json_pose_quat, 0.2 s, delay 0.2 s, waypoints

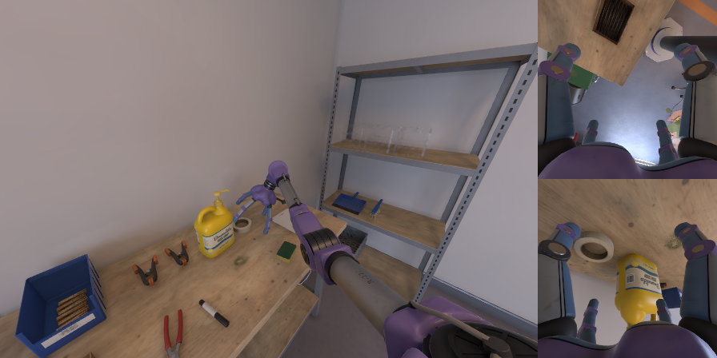R 792 -363 140, 21 44 -87, -34 87 36, 195, tips 0 -110 179, 110 0 179, 0 109 179, -110 0 179. L 329 364 397, 0 0 -100, 0 -100 0, 195, tips 0 110 179, 110 0 179, 0 -110 179, -110 0 179. Camera 99 -48 666, 79 -47 -39, -52 -86 0
{"right": {"position": [0.792, -0.363, 0.140], "rotation": [0.140, -0.149, 0.957, 0.208], "gripper": 0.195, "thumb": [0.000, -0.110, 0.179], "index": [0.110, 0.000, 0.179], "middle": [0.000, 0.109, 0.179], "ring": [-0.110, 0.000, 0.179]}, "left": {"position": [0.329, 0.364, 0.397], "rotation": [0.000, -1.000, 0.000, 0.001], "gripper": 0.195, "thumb": [0.000, 0.110, 0.179], "index": [0.110, 0.000, 0.179], "middle": [0.000, -0.110, 0.179], "ring": [-0.110, 0.000, 0.179]}}

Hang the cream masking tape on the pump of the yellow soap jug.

{"right": {"position": [0.787, -0.371, 0.090], "rotation": [0.063, -0.144, 0.984, 0.081], "thumb": [0.000, -0.110, 0.178]}, "left": {"rotation": [0.000, -1.000, 0.000, 0.000]}}
